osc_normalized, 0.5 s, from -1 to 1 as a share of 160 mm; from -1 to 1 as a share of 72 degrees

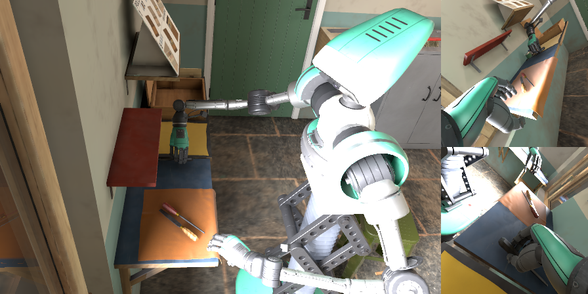R 501 -314 36, 2 0 -100, -7 100 0, 14, tips 16 34 124, 21 64 126, 4 62 125, -13 57 121, -28 60 109. L 361 191 74, 31 -36 -88, -57 67 -47, 54, tips 14 -12 124, 21 -81 125, 4 -82 125, -13 -82 122, -27 -85 109. Base. Camera 488 904 1063, -9 -78 -62, -100 6 7

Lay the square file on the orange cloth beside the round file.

[-0.107, 0.423, 0.268, 0.004, 0.004, -0.161, 0.99, -0.007, -0.007, 0.003, 0.000, 0.000, 0.000, 0.000, 0.000, 0.000, 0.000, 0.000, 0.000, 0.000, 0.000, 0.000, 0.000, 0.000, 0.000, 0.000, 0.000, 0.000, -0.14, 0.000, 0.000, 0.000, 0.000, 0.000, 0.000, 0.000, 0.000, 0.000, 0.000, 0.000, 0.000, 0.000, 0.000, 0.000, 0.000, 0.000, 0.000]
